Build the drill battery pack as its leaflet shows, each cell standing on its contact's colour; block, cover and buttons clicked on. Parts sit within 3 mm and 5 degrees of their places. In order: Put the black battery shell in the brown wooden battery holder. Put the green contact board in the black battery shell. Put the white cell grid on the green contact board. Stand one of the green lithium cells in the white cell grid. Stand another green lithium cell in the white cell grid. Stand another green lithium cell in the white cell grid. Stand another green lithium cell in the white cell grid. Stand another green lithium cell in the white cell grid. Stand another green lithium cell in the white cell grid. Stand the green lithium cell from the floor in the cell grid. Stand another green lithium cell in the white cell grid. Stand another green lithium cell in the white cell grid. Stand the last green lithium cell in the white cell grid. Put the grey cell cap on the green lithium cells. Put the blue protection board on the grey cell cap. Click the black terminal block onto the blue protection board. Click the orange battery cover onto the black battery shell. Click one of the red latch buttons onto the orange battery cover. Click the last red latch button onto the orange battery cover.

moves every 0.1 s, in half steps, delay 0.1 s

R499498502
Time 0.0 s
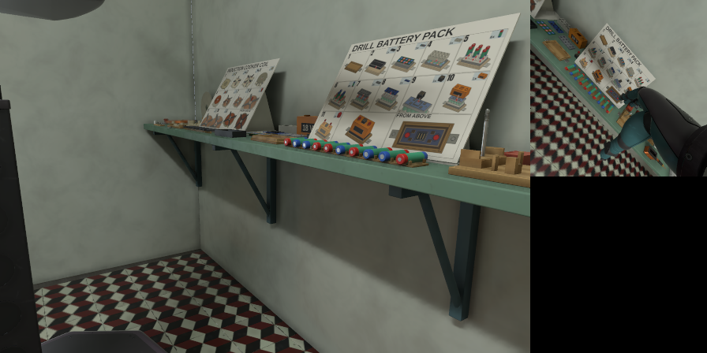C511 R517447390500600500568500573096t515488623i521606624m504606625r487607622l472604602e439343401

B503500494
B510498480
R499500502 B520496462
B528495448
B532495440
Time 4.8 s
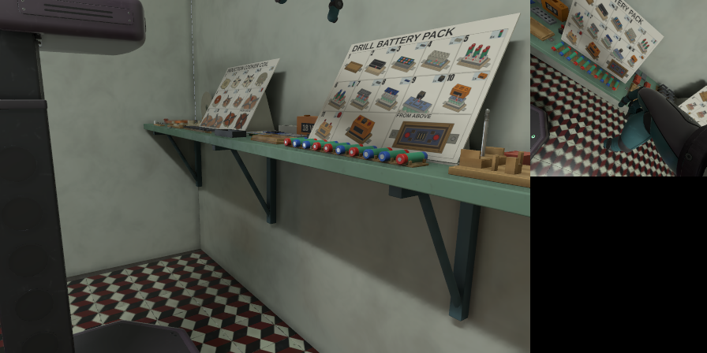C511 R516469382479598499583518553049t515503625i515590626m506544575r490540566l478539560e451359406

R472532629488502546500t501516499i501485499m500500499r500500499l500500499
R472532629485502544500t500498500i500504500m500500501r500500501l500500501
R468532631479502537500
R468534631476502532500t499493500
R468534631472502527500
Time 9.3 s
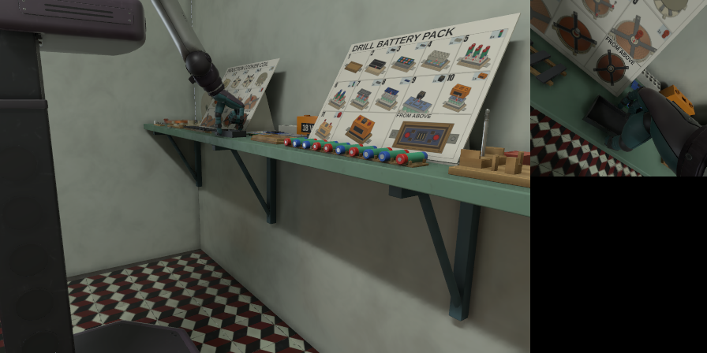C511 R469523559500600500581500559041t515508625i515585626m506544574r490540566l479539560e409393530

Rt500507500i500494500m500500499r500500499l500500499
Rt500508500m500499500r501500500
Rr501500500
Rt500499500
Rt501504499i501491499m500500499r499500499
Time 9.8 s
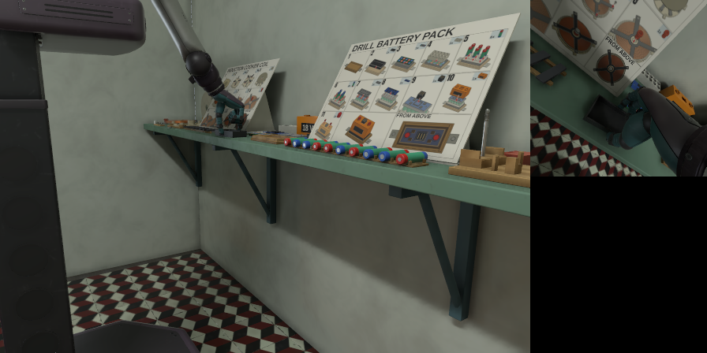C511 R469523559500600500581500559032t515515625i515580626m506543574r491540566l478539559e409393530

Rt501512498i501485498m500500497r499500497l501500497
Rt501517497i501483497
Rm500500497r500500497
Rt501519497i502482497m500500497r500500497l501501498
Rm500500497l501501498
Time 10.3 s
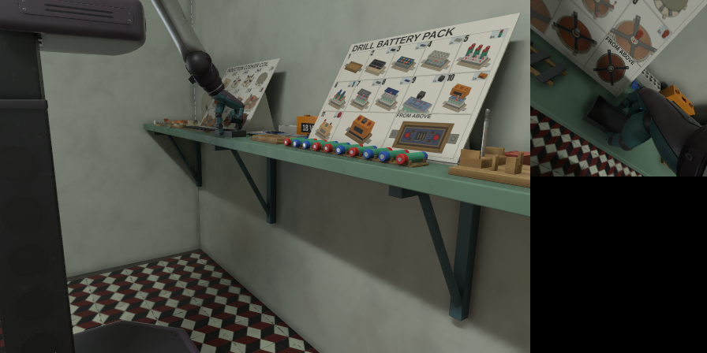C511 R469523559500600500581500559030t515515624i515578625m506543571r490540562l479539556e409393530

Rm500500497r500500497l500500498
Rm500500497l500500498
Rm500500497r500501497l500500498
hold
Rm500501497r500501498l500501498
R498496496
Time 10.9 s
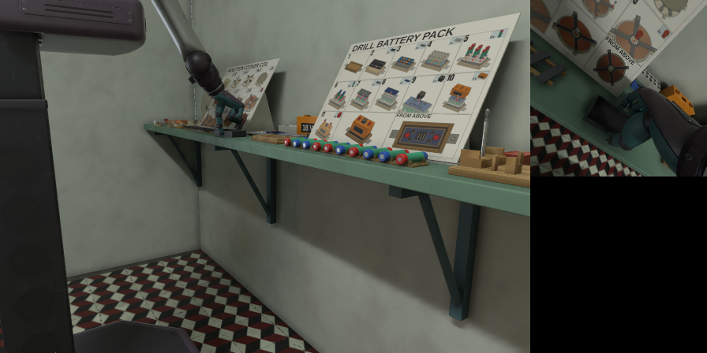C511 R469523559500600500581500559030t515515624i515578625m506543566r490541558l479540553e409393530

hold
Rm500501499r499501499l500501499
hold
hold
R500474497r500502499
R503454492
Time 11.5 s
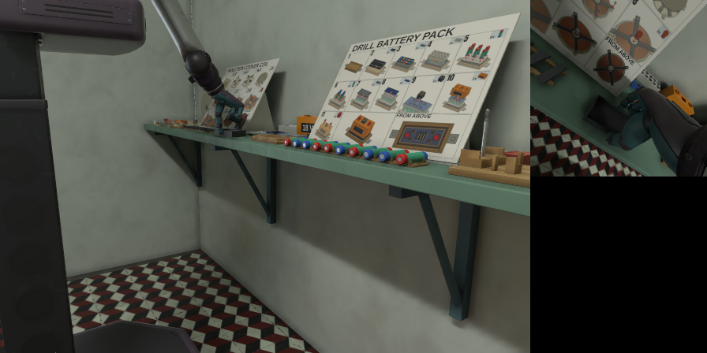C511 R469522559500600500581500559031t515515624i515578625m506545563r490542556l478542551e409393530

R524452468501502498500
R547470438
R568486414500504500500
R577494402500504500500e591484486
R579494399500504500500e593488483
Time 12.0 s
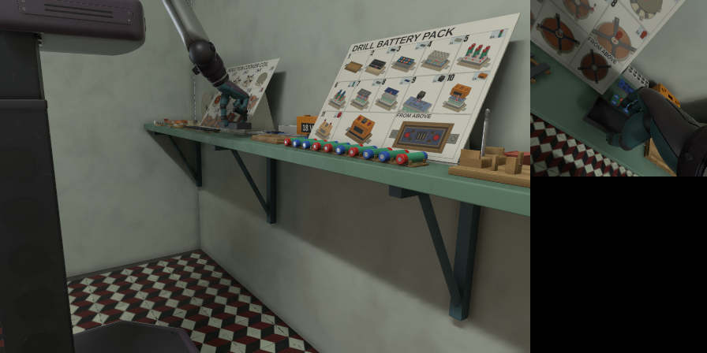C511 R476515551501600500581499558031t515515624i515578625m506545563r490543556l478542551e416385527

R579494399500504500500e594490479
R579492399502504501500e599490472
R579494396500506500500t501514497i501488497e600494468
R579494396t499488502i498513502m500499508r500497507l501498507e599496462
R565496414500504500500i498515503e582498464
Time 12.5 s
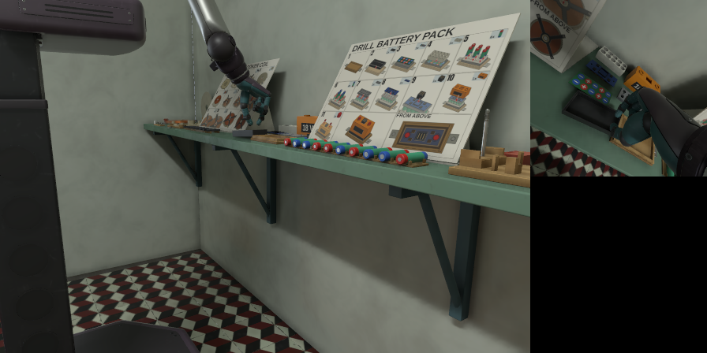C511 R493514530500600500583500555004t516533621i517560622m506545563r490543556l478542551e437383522

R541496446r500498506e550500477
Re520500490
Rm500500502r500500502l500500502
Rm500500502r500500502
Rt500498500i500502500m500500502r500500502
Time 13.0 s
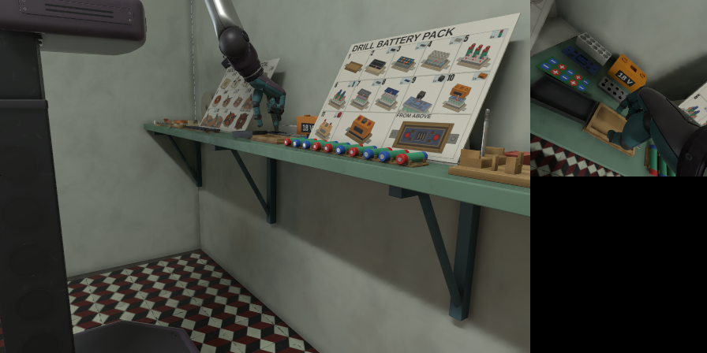C511 R502514519500600500584500554025t515519624i515575625m506544571r490540563l479540558e447383517

R487498518500498500500t500489500i500511500m500500502r500500502
R467496543498496499500
R447494573495494496500
R433492592494492495500i500502500m500500501l500499501
R431492594494490495500
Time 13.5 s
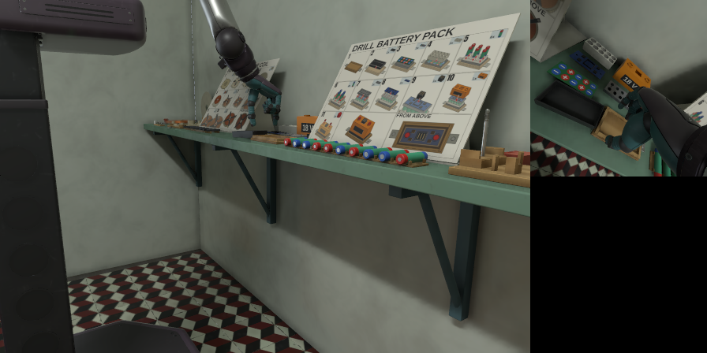C511 R497514525501600499583500556041t515509624i515585625m506544574r490540566l479540559e441382520

R437492583495492496500
R458494556497494498500
R478496529
hold
hold
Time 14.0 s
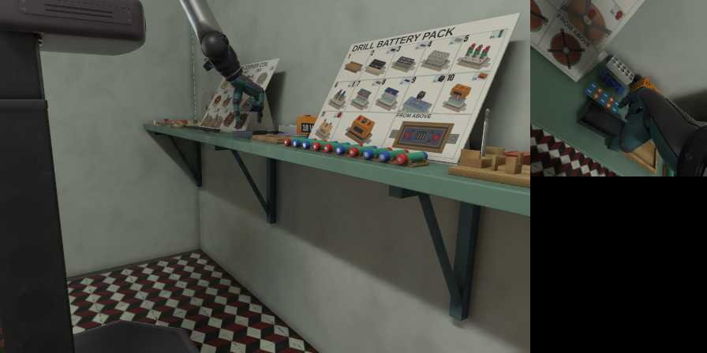C511 R486512541504600495580500560042t515508624i515585625m506544574r490540566l478539560e425382524

R498500499
hold
R498504499
R500520497e498524513
R501536496e499542522
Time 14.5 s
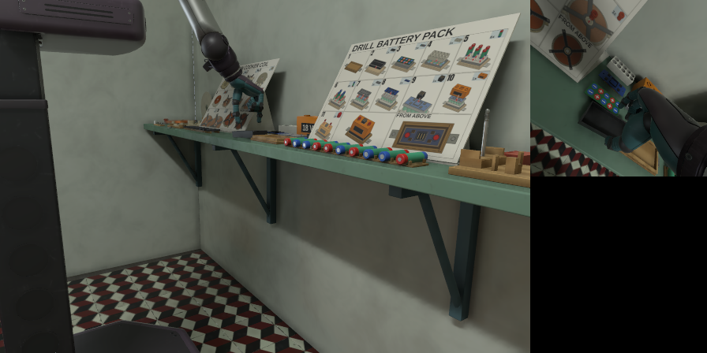C511 R486513541504600496580500560042t515508624i515585625m506544574r490540566l478539560e425382525

R499548494
R499544494
R501528496
R501512496
hold
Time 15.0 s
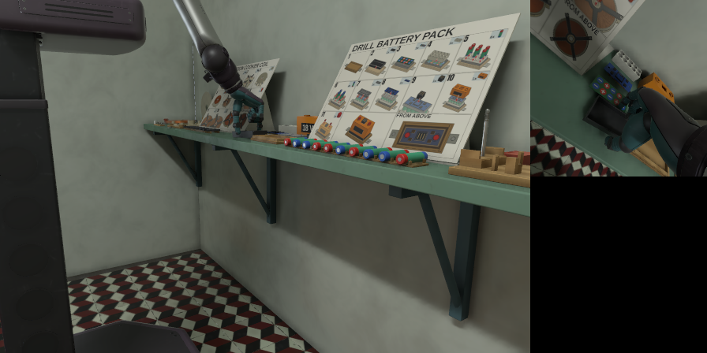C511 R486521541504600495580500560042t515508624i515585625m506544574r490540566l478539560e425391529

Rt500507500i500492500
Ri500489500
Ri500494500
Rt500499500
Rt501505500i501495499m500500499r500500499l501501499
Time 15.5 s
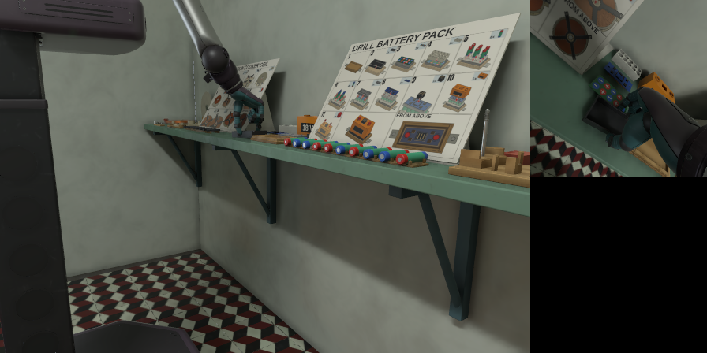C511 R486522541504600496580500560034t515513624i515578626m506544574r490540566l478539560e425391529

Rt501512499i501488498m500500497r500500497l501501497
Rt501519498i502483497
Rm500500497r500500497l501500497
Rt501519497i502482497m500500497r500500497l500500498
Rt501518497m500500497l500500498
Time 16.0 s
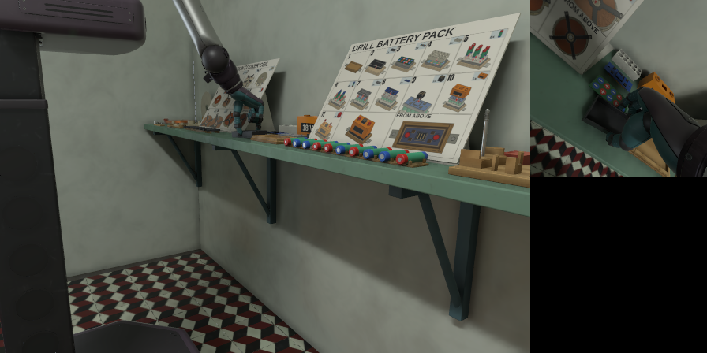C511 R486522541504600496580500560031t515514624i515577625m506544571r490540563l479540556e425391529

Rm500500497r500500497l500500498
hold
Rm500500497r500501497l500501498
hold
Rm500500497r500501498l500501498
R498482499
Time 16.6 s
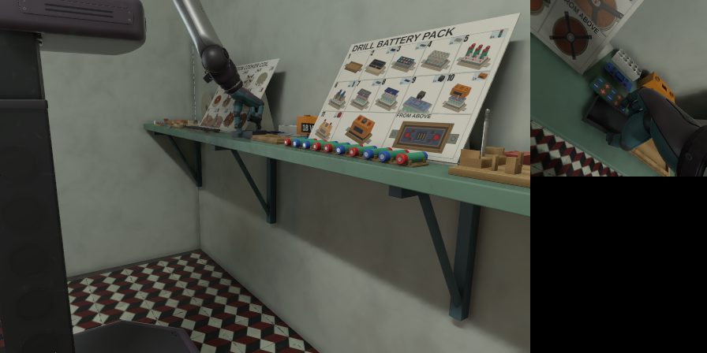C511 R486522541504600496580500560031t515514624i515577625m506544566r490541558l478541553e425391529

R500458497m500501498r500501498l500501498
R514452478503502500500
R535466451503504502500
R554484425503508502500
R564492413504508505500
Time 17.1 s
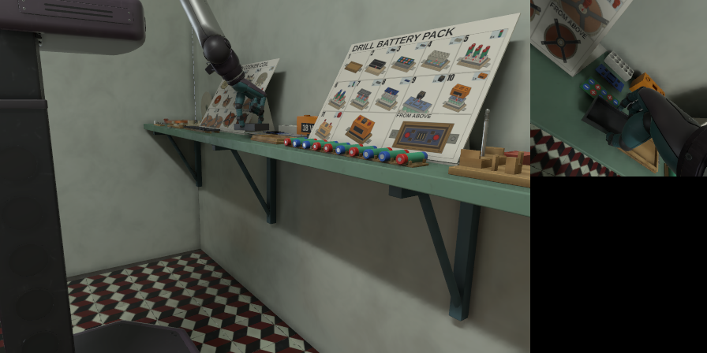C511 R490515536503600496581499559031t515515624i515577625m506545563r490542556l478542551e428385526

R566492407504510505500e595492461
R566492407505510504500
R556502420503508502500
R542514439503506502500
R523518463
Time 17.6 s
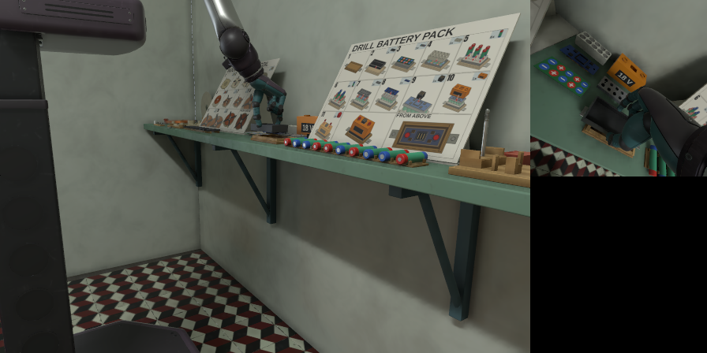C511 R503515518500600499585500553031t515515624i515577625m506545563r490542556l478542551e447383518

R510512480
hold
hold
hold
R506500495
R512502491
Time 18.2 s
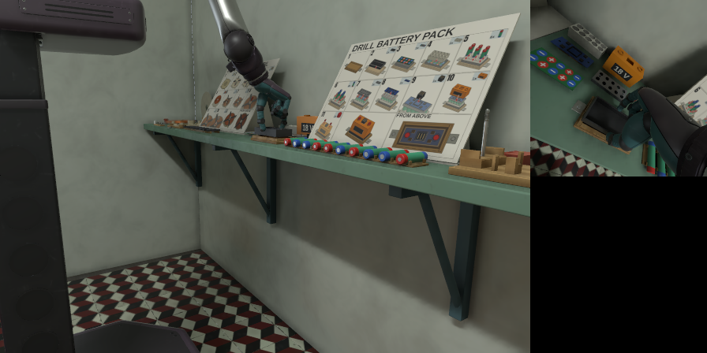C511 R505517515500600500585500552031t515515624i515577625m506545563r490542556l478542551e452385516

R512502491500498500500
R506500495
hold
hold
R500498497501500498500
R500500497502500497500
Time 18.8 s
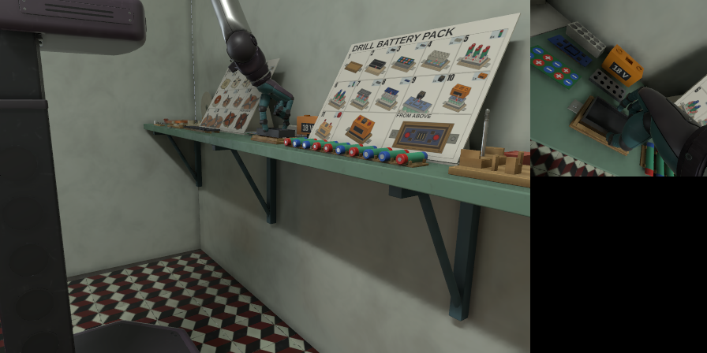C511 R507517514500600499585501553031t515515624i515577625m506545563r490542556l478542551e454386515

R498504496505500494500
R496506495506500492500
R495506496506500492500
R497508498
R498510496
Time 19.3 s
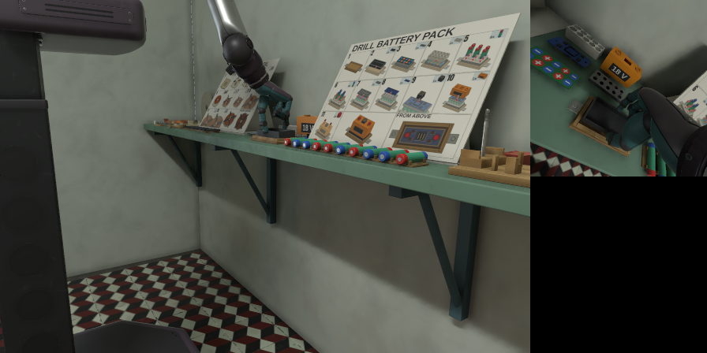C511 R507518514504600503585495553032t515514624i515577625m506545563r490542556l478542551e453389518

R500512497501500498500
R500498497500500500500
hold
hold
hold
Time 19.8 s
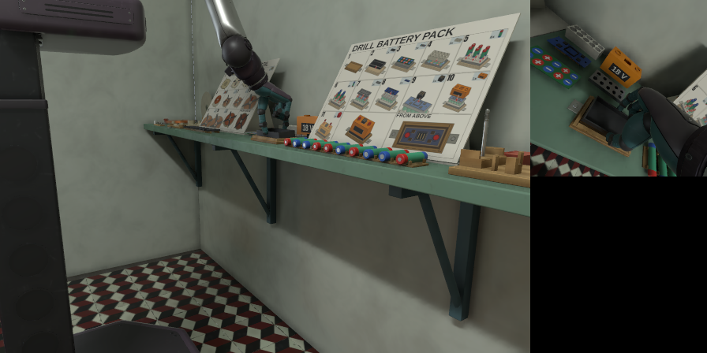C511 R507518514505600503584494553032t515514624i515577625m506545563r490542556l478542551e453390518

hold
hold
R500494497
R500490497
R500490497
hold
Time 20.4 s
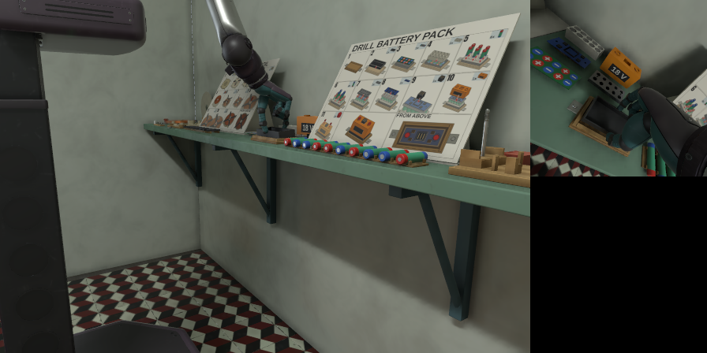C511 R507517514505600503584494553032t515514624i515577625m506545563r490542556l478542551e453389518

hold
R498498499
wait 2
R500500497
R500502497499500502500
R501504498498500503500
R501506498498500506500
R501508498498500506500
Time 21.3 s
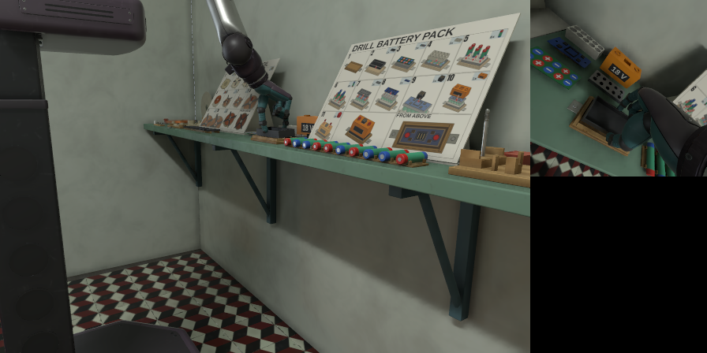C511 R507518514504600502585495553032t515514624i515577625m506545563r490542556l478542551e453388518

R500510497
R498510499
R498512499
R500498497
hold
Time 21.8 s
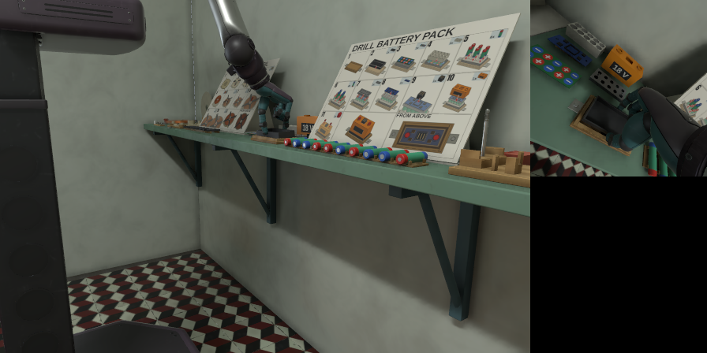C511 R507519514502600502585497553032t515514624i515576625m506545563r490542556l478542551e454389517

hold
hold
hold
hold
R500492497
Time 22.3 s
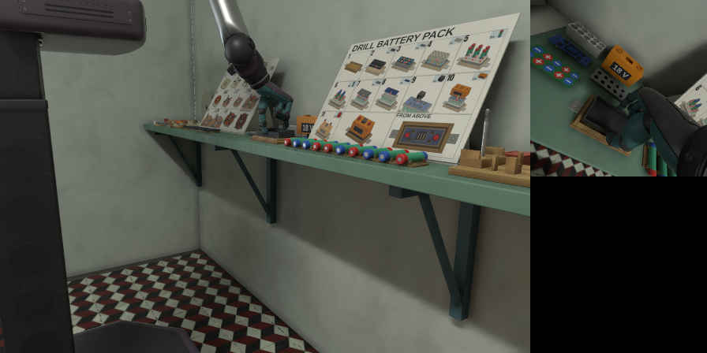C511 R507519514502600501585498553032t515514624i515577625m506545563r490542556l478542551e454388516

R500488497
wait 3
R498498499
hold
hold
R500502497499500502500
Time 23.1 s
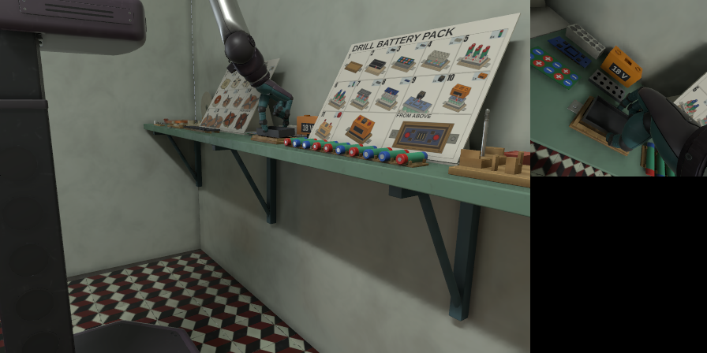C511 R507517514502600501585498553032t515514624i515577625m506545563r490542556l478542551e454386516

R501506498495500506500
R503508500494500511500
R504508501493500512500
R503508500494502511500
R501508498
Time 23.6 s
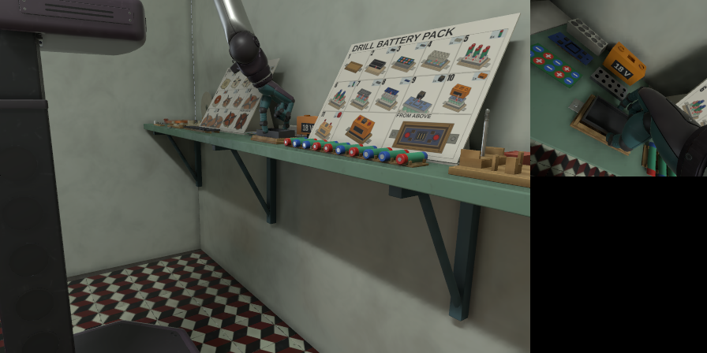C511 R507519514496600498585505553032t515514624i515576625m506545563r490542556l478542551e456385514

R498498499500500500500
Ri501484497m500500499r499501500
hold
R500500497
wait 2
R500496497498500503500
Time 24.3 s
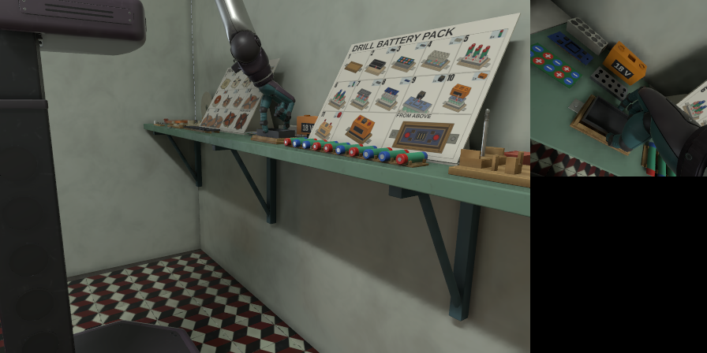C511 R507518514495600497585505553032t515513624i515576625m506545562r490543556l478542551e457385513

R500492497
hold
hold
hold
hold
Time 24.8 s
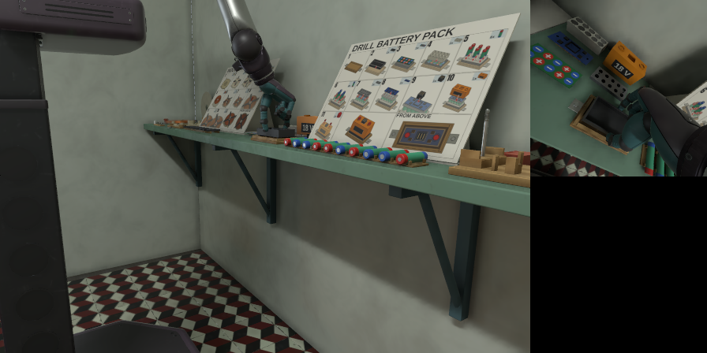C511 R507518514494600496585507553032t515513624i515576625m506545562r490543556l478542551e458383511

hold
R501502498500500503500
R501506498499500504500
R501508498499500504500
R500506500
R498506499
R498508499499500502500
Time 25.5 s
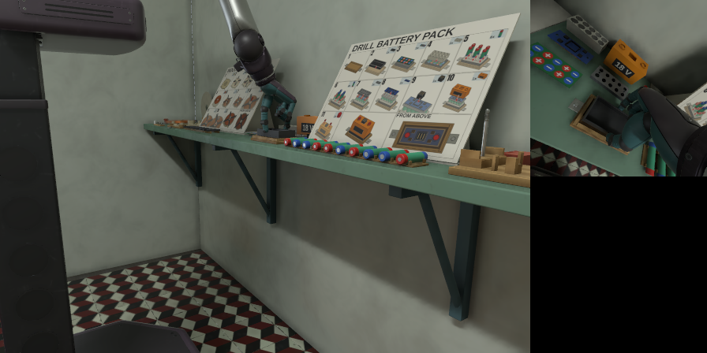C511 R507518514492600496584509553032t515513624i514576625m506545562r490543556l478542551e459383510

R500498497
hold
hold
R498500499
hold
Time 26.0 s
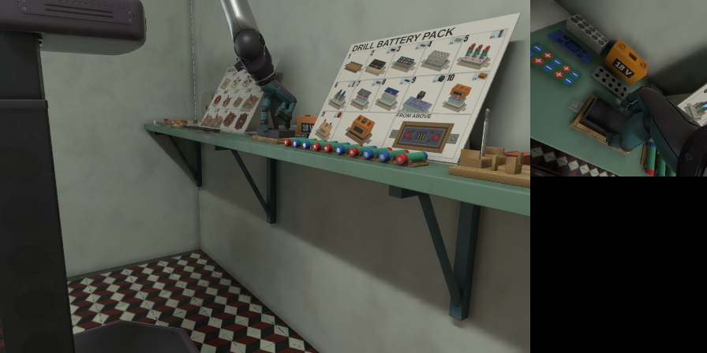C511 R507518514491600495584510553032t515513624i515576625m506545562r490543556l478542551e460383510

hold
R498496499
R498492499
hold
R500494497
hold
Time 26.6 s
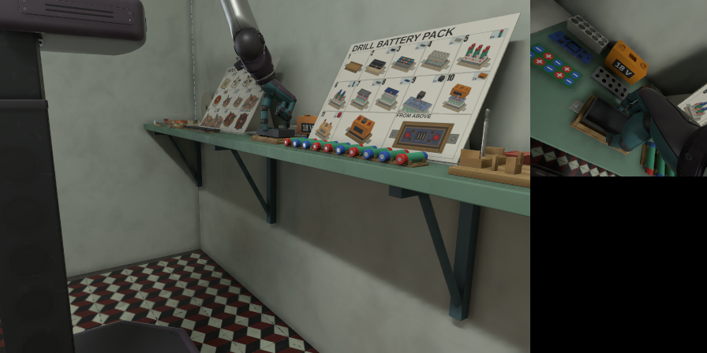C511 R507518514491600495584510553032t515513624i515576625m506545562r490543556l478542551e459382509

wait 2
R497500498
R495504496499498502500
R495506496
R497508498
R498508499
